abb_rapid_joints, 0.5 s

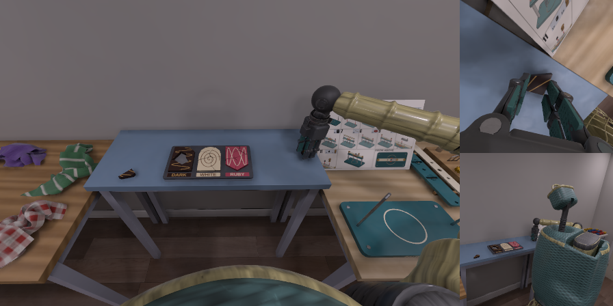R joints 103 82 76 118 -89 -88 127, 589 -480 35, 0 0 -100, -100 2 0, 34. Torso joints 573. Head -16 44. Camera 130 -24 566, 69 -20 -69, -28 -96 0
MoveAbsJ [103.4,81.9,76.1,118.1,-88.9,-88.4,127.1], vmax, fine, tool0;
g_MoveTo 34.2;
Set_torso [573.4];
Set_head [-16.1,43.7];

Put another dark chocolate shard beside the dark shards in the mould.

MoveAbsJ [103.6,76.9,79.1,119.4,-86.1,-90.4,110.5], vmax, fine, tool0;
g_MoveTo 30.1;
Set_torso [576.1];
